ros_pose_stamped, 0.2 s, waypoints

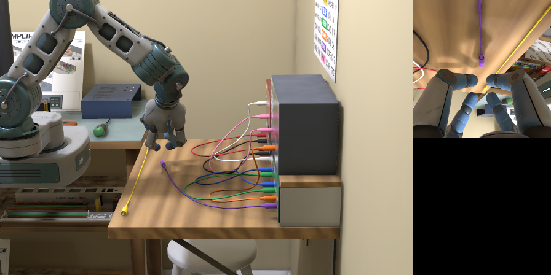R 381 45 77, -16 58 -80, -83 36 43, 28, tips 0 -24 157, 24 0 158, 0 24 157, -24 0 158. Base. Camera 567 -1697 604, -4 96 -29, 100 3 -2
pose: {position: {x: 0.3810, y: 0.0453, z: 0.0769}, orientation: {x: -0.473, y: 0.821, z: 0.308, w: 0.083}}
gripper: {position: 0.0283}
thumb: {thumb_x: 0.0000, thumb_y: -0.0236, thumb_z: 0.1573}
index: {index_x: 0.0237, index_y: 0.0000, index_z: 0.1577}
middle: {middle_x: 0.0000, middle_y: 0.0237, middle_z: 0.1572}
ring: {ring_x: -0.0242, ring_y: 0.0000, ring_z: 0.1577}
base: {forward: 0.0000, left: 0.0000, turn_left: 0.000}

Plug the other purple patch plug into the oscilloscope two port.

pose: {position: {x: 0.3810, y: 0.0463, z: 0.0714}, orientation: {x: -0.473, y: 0.822, z: 0.308, w: 0.083}}
gripper: {position: 0.0282}
index: {index_x: 0.0237, index_y: 0.0000, index_z: 0.1578}
middle: {middle_x: 0.0000, middle_y: 0.0236, middle_z: 0.1573}
ring: {ring_x: -0.0240, ring_y: 0.0000, ring_z: 0.1578}
base: {forward: 0.0001, left: 0.0000, turn_left: 0.001}
